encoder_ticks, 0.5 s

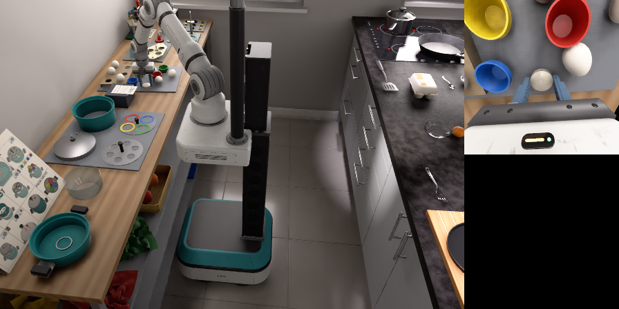R joints 46 52 90 0 38 40, 474 -424 28, -1 0 -100, -100 -8 1, 43. Torso joints 598. Base. Camera -191 1341 1106, 9 -75 -66, -99 -11 -1
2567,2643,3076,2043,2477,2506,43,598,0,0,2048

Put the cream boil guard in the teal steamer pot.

2562,2597,3093,2044,2507,2511,34,598,0,0,2048
